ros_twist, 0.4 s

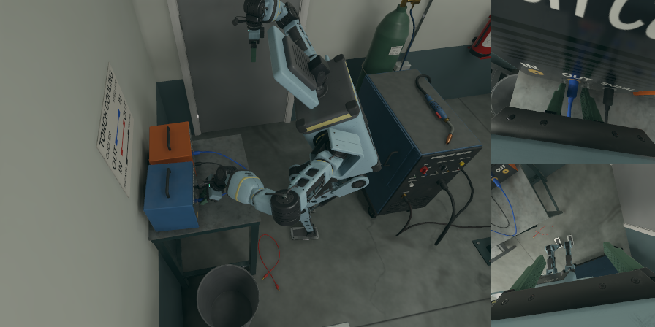R 389 -250 1235, 0 0 -100, 0 -100 0, 110. L 605 337 877, 57 8 -82, 15 -99 0, 30. Base. Camera 385 1009 2049, 2 -60 -80, -100 -3 -1

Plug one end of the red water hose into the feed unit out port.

right_twist: {linear: {x: 0.000, y: 0.000, z: 0.000}, angular: {x: 0.00, y: 0.00, z: 0.00}}
right_gripper: {position: 0.110}
left_twist: {linear: {x: -0.065, y: -0.009, z: 0.075}, angular: {x: 0.00, y: 0.00, z: 0.00}}
left_gripper: {position: 0.034}
cmd_vel: {linear: {x: 0.000, y: 0.000}, angular: {z: 0.000}}
